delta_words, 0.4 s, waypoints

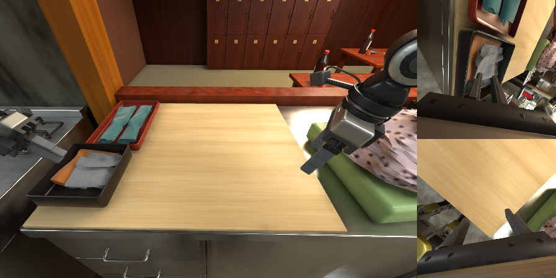R 224 265 266, -20 97 14, 59 0 80, 80. L -400 335 332, 71 70 -2, 70 -71 -2, 20. Base. Head 0 40. Camera 415, 0 64 77, 100 0 0

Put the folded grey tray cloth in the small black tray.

R right 0 L left 10 up 13 tipleft 2 B500500500
